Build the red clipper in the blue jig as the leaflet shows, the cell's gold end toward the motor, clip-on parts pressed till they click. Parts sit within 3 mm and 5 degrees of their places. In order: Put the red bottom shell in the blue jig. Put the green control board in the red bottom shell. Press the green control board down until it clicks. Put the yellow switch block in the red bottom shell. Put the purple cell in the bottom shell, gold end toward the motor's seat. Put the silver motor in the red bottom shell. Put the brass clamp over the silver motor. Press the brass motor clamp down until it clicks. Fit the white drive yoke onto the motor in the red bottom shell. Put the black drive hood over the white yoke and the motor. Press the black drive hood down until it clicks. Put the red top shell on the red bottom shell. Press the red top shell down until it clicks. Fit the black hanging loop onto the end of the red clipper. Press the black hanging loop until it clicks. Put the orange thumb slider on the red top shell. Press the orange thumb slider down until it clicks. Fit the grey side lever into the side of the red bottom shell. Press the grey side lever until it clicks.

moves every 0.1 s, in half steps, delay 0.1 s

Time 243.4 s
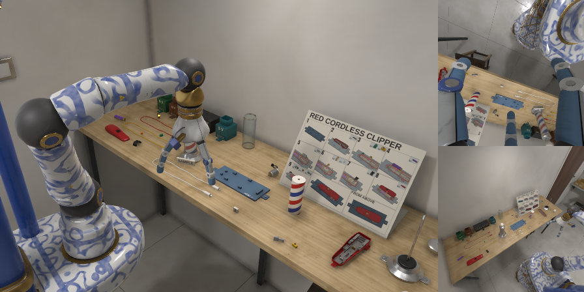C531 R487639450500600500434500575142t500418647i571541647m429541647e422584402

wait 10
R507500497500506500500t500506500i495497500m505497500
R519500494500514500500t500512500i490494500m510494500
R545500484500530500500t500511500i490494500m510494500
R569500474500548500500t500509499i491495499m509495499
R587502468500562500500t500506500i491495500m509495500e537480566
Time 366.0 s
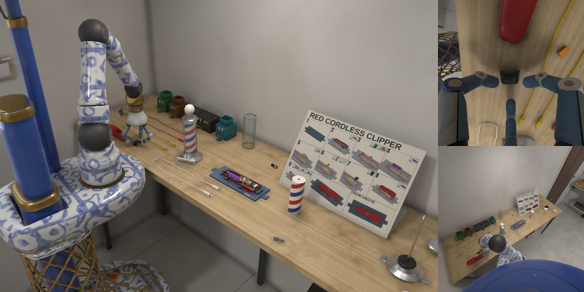C531 R415713605500600499586500551045t500470633i526515632m474515632e398584562

R501516498
hold
hold
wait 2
Rt500501500i498499500m502499500
Rt500506500i496498500m504498500
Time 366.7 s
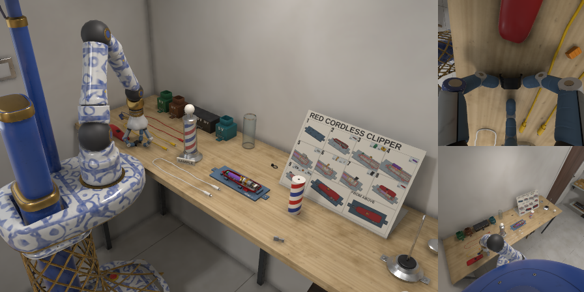C531 R415716605500600500586500551045t500470633i526515632m474515632e399585564

Rt500506500m504498500
Rt500505500i496498500m504498500
Rt500504500i496498500m504498500
Rt500500499i498498499m501499499
Rt500502498i496496497m503498498
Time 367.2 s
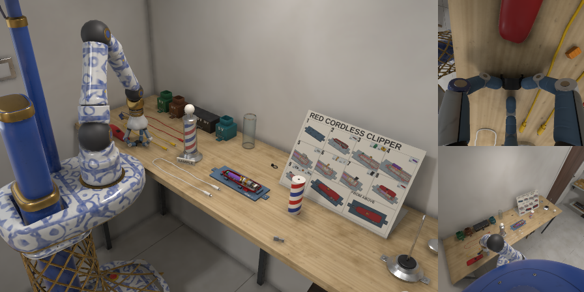C531 R415716605500600500586500551034t500475633i522514633m479512632e399585564

hold
R500498500t500504498i496496498m503498499
R500486500
R502470501i496495498
R514448507
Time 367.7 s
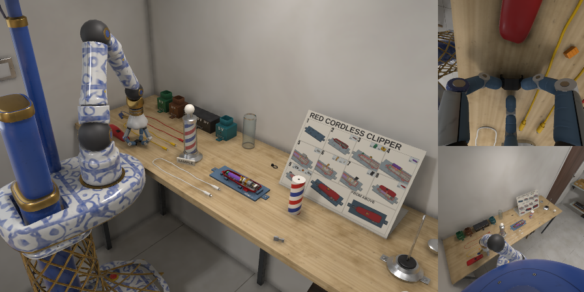C531 R415714605500600500586500552032t500475633i522514633m482510630e398585563

R535436517
R579450537500502500500
R625474554500504500500
R655492557500504500500
R663498549500504500500
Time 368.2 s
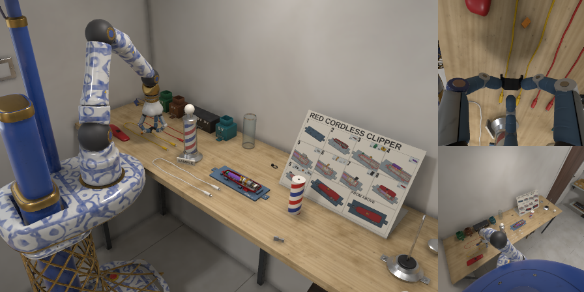C531 R435703614499600500587501550031t500475633i521514633m483510630e403584561

R658500531501506498500
R646502513501506498500i497494497
R633502494501504498500
R622500477501504498500e557532512
R610500459501506498500
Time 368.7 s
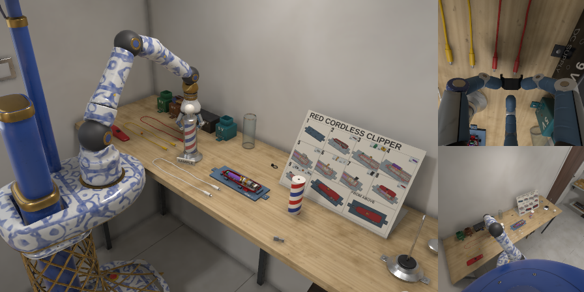C531 R474703618499600499589501546031t500475633i522514633m483510630e423595573

R601500445
R592500432501504498500
R585500422501506498500
R575500411499506497500
R569500402499504497500
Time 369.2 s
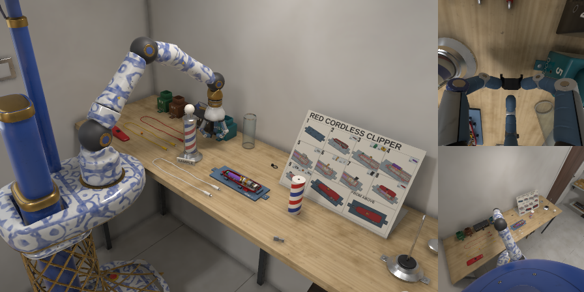C531 R500703601499600500591501542031t500475633i522514633m483510630e437600570

R563500393500504500500
R561498386500506500500
R557498381500506500500
R554500379498504499500
R552500378498504499500
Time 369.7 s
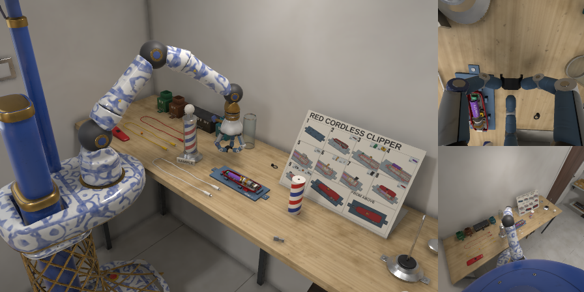C531 R517703572499600500593501538031t500475633i522514633m483510630e447599559

R553500376498506499500e537512457
R553500376500506500500e539518457
R554500379500504500500
R556498383498504499500
R553502391498506499500
